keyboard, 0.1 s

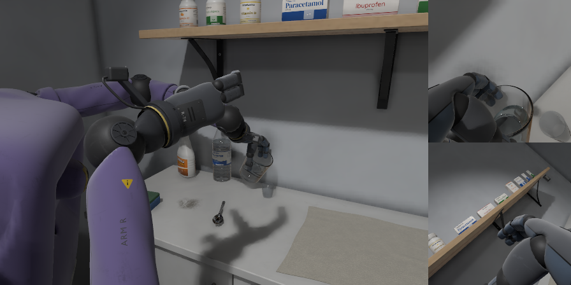R -13 62 517, 9 -6 99, 97 -20 -10, 83, tips 17 -11 104, 26 92 107, 7 92 107. L 124 331 887, 11 98 16, -59 20 -78, 72, tips 17 2 106, 26 -85 107, 7 -85 107. Camera 1237, -1 29 96, 100 2 0

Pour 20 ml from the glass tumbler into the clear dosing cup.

L> d1 f1 i1 e1 j2 x15
